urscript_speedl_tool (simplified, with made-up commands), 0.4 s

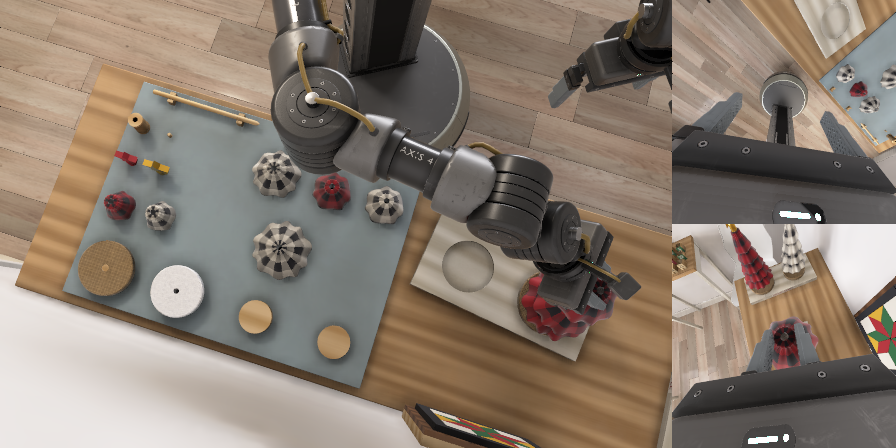R 371 824 37, 64 71 -30, -42 1 -91, 29. L 364 773 311, 0 100 0, -97 0 -23, 110. Base. Camera 1182, 0 99 16, 100 0 0

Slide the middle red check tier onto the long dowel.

right: speedl(in_tool([0.022, -0.019, 0.114, 0.00, 0.00, 0.00]), a=5)
right: rq_move(209)
left: speedl(in_tool([0.000, 0.000, 0.000, 0.00, 0.00, 0.00]), a=5)
left: rq_move(0)
set_base([0.000, 0.000, 0.000])
